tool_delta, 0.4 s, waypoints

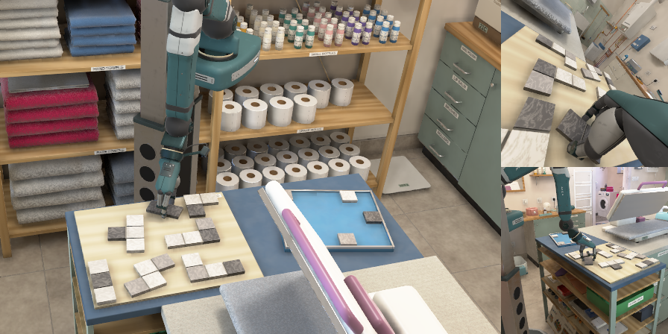R -116 1215 1513, 1 100 0, -26 0 -97, 27, tips 15 17 125, 15 75 126, 6 44 74. Base. Camera 2099, 6 57 82, 100 -10 0

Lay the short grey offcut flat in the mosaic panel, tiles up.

R500500503500500500483t501521496i503477495m500500494
